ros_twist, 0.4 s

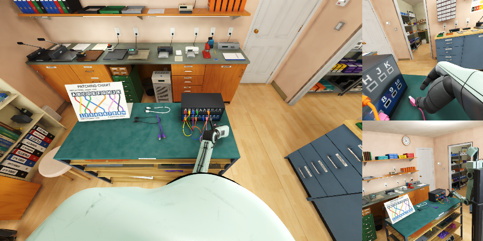R 699 59 917, 61 38 -70, 50 -87 -3, 11, tips 20 35 149, 21 78 150, 8 53 89, -13 49 80. Base. Head 30 52. Camera 95 37 1676, 53 31 -79, 50 -87 0

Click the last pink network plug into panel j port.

twist: {linear: {x: 0.035, y: 0.020, z: -0.022}, angular: {x: 0.05, y: 0.03, z: -0.50}}
gripper: {position: 0.011}
thumb: {thumb_x: 0.000, thumb_y: 0.000, thumb_z: 0.000}
index: {index_x: 0.000, index_y: 0.000, index_z: 0.000}
middle: {middle_x: 0.000, middle_y: 0.000, middle_z: 0.000}
ring: {ring_x: 0.000, ring_y: 0.000, ring_z: 0.000}
cmd_vel: {linear: {x: 0.000, y: 0.000}, angular: {z: 0.000}}
head: {pan: 0.00, tilt: 0.00}
